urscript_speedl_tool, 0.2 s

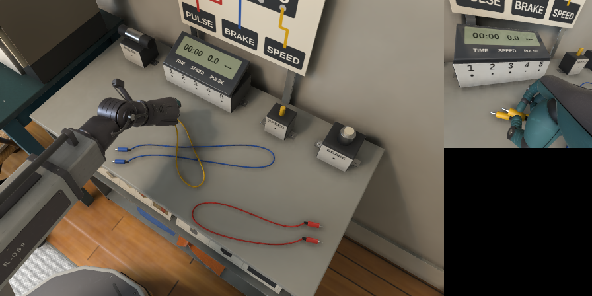R -193 786 587, -16 89 42, 95 2 31, 0, tips 18 36 105, 20 56 103, 7 32 71, -8 29 65, -17 31 57. Base. Camera 827, -3 86 50, 100 3 0

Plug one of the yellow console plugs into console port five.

speedl(in_tool([-0.039, 0.083, -0.052, -0.19, -0.03, 0.68]), a=5)
rq_move(254)
set_thumb([0.000, 0.000, 0.000])
set_index([0.000, 0.000, 0.000])
set_middle([0.000, 0.000, 0.000])
set_ring([0.000, 0.000, 0.000])
set_little([0.000, 0.000, 0.000])
set_base([0.000, 0.000, 0.00])
